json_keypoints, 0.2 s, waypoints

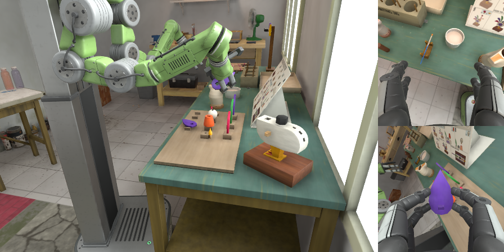R 489 -82 252, 14 75 -65, 51 -62 -60, 36, tips 18 -26 145, 18 26 146, -18 29 146, -18 -29 146. L 409 551 200, 57 2 -82, 4 -100 0, 126, tips 18 74 147, 18 -74 147, -18 -74 147, -18 74 147. Base. Camera 399 -1003 490, -4 91 -41, 100 2 -4
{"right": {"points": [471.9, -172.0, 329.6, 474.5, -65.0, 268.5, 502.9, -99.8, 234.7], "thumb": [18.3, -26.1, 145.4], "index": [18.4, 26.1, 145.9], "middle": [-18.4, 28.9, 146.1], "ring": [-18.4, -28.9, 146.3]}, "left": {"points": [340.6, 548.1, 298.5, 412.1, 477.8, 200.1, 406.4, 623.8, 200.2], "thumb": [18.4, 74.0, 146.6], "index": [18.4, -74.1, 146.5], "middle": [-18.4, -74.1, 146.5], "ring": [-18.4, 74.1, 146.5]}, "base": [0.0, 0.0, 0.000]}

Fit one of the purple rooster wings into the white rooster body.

{"right": {"points": [473.9, -209.4, 314.8, 490.4, -101.0, 261.8, 507.7, -125.5, 233.2], "thumb": [18.8, -13.0, 141.7], "index": [18.4, 5.5, 139.0], "middle": [-18.4, 5.8, 138.8], "ring": [-18.4, -5.2, 138.6]}, "left": {"points": [340.4, 548.4, 298.5, 411.9, 478.2, 200.0, 406.2, 624.1, 200.2]}, "base": [-0.4, 0.1, 0.000]}
